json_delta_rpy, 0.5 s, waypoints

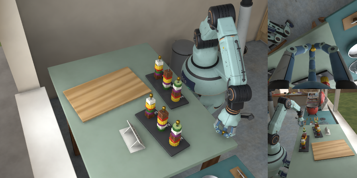R 189 502 31, 0 -1 -100, 87 50 -1, 9, tips 0 -11 145, 12 7 145, -11 5 145. Base. Camera 927 1045 1054, -32 -65 -69, -90 43 2

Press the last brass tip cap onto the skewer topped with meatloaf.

{"arm": {"position": {"x": 21.7, "y": -103.5, "z": 60.6}, "rotation": {"roll": -0.1, "pitch": 0.0, "yaw": 0.0}, "grip": 0.05, "thumb": {"thumb_x": 0.0, "thumb_y": 18.3, "thumb_z": -10.7}, "index": {"index_x": -23.0, "index_y": -15.0, "index_z": -17.0}, "middle": {"middle_x": 24.0, "middle_y": -11.5, "middle_z": -16.5}}, "base": {"forward": 0.2, "left": 0.1, "turn_left": 0.0}}
